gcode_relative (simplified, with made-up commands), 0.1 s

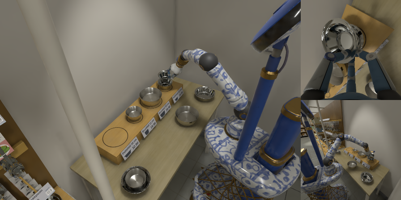R 667 30 199, 46 16 -87, -83 -28 -49, 0, tips 0 -8 146, 6 5 144, -4 5 145. Camera -367 872 1107, 65 -41 -65, -57 -82 -5

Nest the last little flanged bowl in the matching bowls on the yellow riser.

G91 G1 X0.1 Y0.8 Z-9.3 A-0.4 B1.9 C0.0 S22.5
